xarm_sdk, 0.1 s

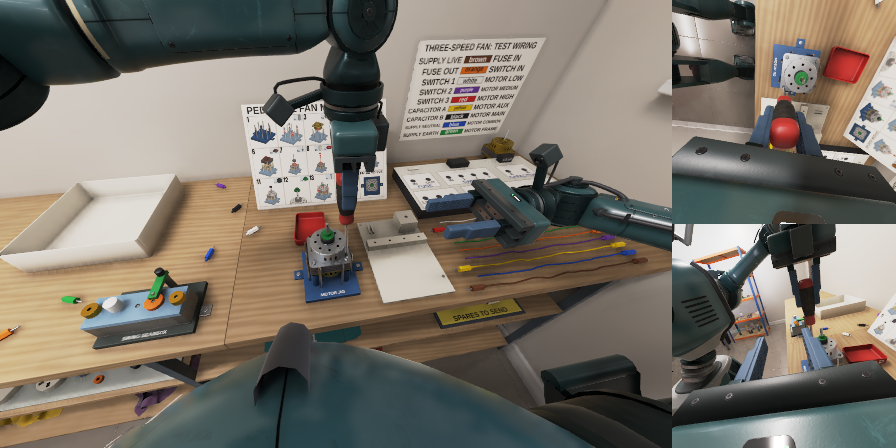R 326 -215 241, 0 100 0, 100 0 0, 48. L 384 -78 259, 0 -1 -100, 100 -10 0, 29. Base. Head -10 45. Camera 110 -14 474, 70 -12 -71, -17 -99 0
right.set_servo_cartesian([325.9, -214.9, 240.9, 86.4, -89.8, -176.5])
right.set_gripper_position(374)
left.set_servo_cartesian([383.6, -77.7, 258.5, -179.8, 0.3, 84.5])
left.set_gripper_position(223)
base.move(0.0, 0.0, 0.0)
head.move(-9.5, 45.0)

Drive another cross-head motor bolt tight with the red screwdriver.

right.set_servo_cartesian([325.8, -214.5, 240.4, 89.2, -89.8, -179.3])
left.set_servo_cartesian([381.6, -78.2, 258.7, -179.6, 0.2, 112.4])
left.set_gripper_position(1)
base.move(-0.2, -0.1, 0.0)
head.move(-9.4, 45.0)
